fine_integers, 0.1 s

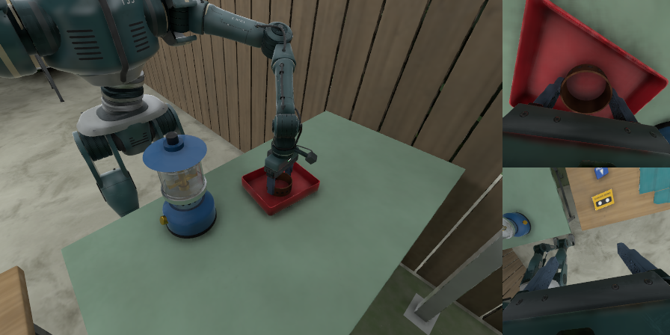R 322 -446 453, 0 0 -100, 0 -100 0, 110. L 490 259 26, 0 0 -100, 14 -99 0, 80. Base. Camera 858 -179 570, -58 50 -65, 65 76 0
32245,-44627,45338,31414,6,7,11000,49030,25950,2604,31301,2198,-8,7987,0,0,0

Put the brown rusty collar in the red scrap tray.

32251,-44621,45336,31414,6,2,11000,49017,25942,2591,31283,2203,-6,9487,3,0,0
